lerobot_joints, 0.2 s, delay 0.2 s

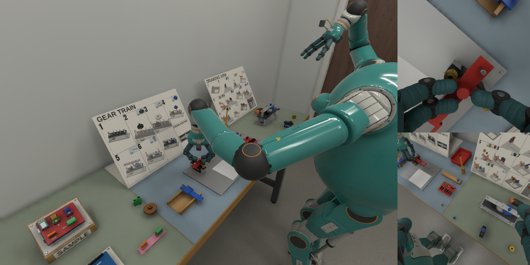R joints 66 91 13 136 -56 90 -48, 287 -199 405, 45 44 -78, 61 -79 -9, 126, tips 0 -75 146, 12 74 147, -12 74 147. L joints 48 70 -29 95 -103 97 65, 468 399 60, -1 0 -100, 80 60 -1, 14, tips 0 17 129, 12 -16 131, -12 -13 129. Torso joints 465. Base. Camera 31 897 589, 57 -64 -51, -76 -65 -2
{"right_j1.pos": 65.8, "right_j2.pos": 91.4, "right_j3.pos": 12.9, "right_j4.pos": 136.4, "right_j5.pos": -56.3, "right_j6.pos": 90.0, "right_j7.pos": -47.9, "right_grip.pos": 100, "right_thumb_x.pos": 0.0, "right_thumb_y.pos": -74.9, "right_thumb_z.pos": 145.6, "right_index_x.pos": 11.5, "right_index_y.pos": 73.6, "right_index_z.pos": 146.7, "right_middle_x.pos": -11.5, "right_middle_y.pos": 73.6, "right_middle_z.pos": 146.7, "left_j1.pos": 48.4, "left_j2.pos": 70.2, "left_j3.pos": -28.9, "left_j4.pos": 94.7, "left_j5.pos": -103.2, "left_j6.pos": 96.9, "left_j7.pos": 65.0, "left_grip.pos": 11, "left_thumb_x.pos": 0.0, "left_thumb_y.pos": 16.7, "left_thumb_z.pos": 129.1, "left_index_x.pos": 11.5, "left_index_y.pos": -15.6, "left_index_z.pos": 130.8, "left_middle_x.pos": -11.5, "left_middle_y.pos": -13.0, "left_middle_z.pos": 129.5, "t1.pos": 465.3, "forward.pos": 0.0, "left.pos": 0.0, "turn_left.pos": 0.0}

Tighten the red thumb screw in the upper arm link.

{"right_j1.pos": 65.8, "right_j2.pos": 91.4, "right_j3.pos": 12.9, "right_j4.pos": 136.4, "right_j5.pos": -56.3, "right_j6.pos": 90.0, "right_j7.pos": -47.9, "right_grip.pos": 100, "right_thumb_x.pos": 0.0, "right_thumb_y.pos": -74.9, "right_thumb_z.pos": 145.6, "right_index_x.pos": 11.5, "right_index_y.pos": 73.6, "right_index_z.pos": 146.8, "right_middle_x.pos": -11.5, "right_middle_y.pos": 73.6, "right_middle_z.pos": 146.8, "left_j1.pos": 48.0, "left_j2.pos": 68.9, "left_j3.pos": -27.3, "left_j4.pos": 93.6, "left_j5.pos": -104.4, "left_j6.pos": 98.3, "left_j7.pos": 94.9, "left_grip.pos": 11, "left_thumb_x.pos": 0.0, "left_thumb_y.pos": 16.6, "left_thumb_z.pos": 129.1, "left_index_x.pos": 11.5, "left_index_y.pos": -15.8, "left_index_z.pos": 130.6, "left_middle_x.pos": -11.5, "left_middle_y.pos": -14.2, "left_middle_z.pos": 130.1, "t1.pos": 465.4, "forward.pos": 0.0, "left.pos": 0.0, "turn_left.pos": 0.0}
